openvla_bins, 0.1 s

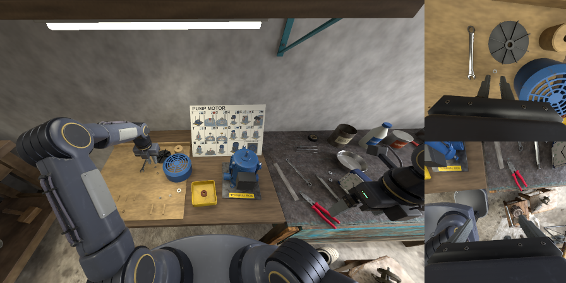R 373 182 384, 0 69 73, 100 -2 2, 104. L -319 107 789, 0 69 72, 100 -2 2, 21. Base. Camera 1575, 0 -69 -73

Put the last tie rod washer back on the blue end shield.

128 128 128 128 128 128 241 128 131 131 128 128 128 49 128 128 128
